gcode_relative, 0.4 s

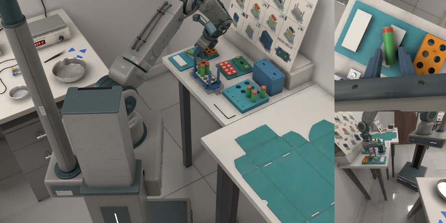R 595 -261 834, 24 42 -87, 87 -50 0, 28. Base. Camera -835 -232 1899, 71 6 -70, 2 -100 -6

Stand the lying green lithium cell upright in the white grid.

G91 G1 X4.7 Y8.0 Z1.7 A-14.3 B8.2 C-1.0 S27.6
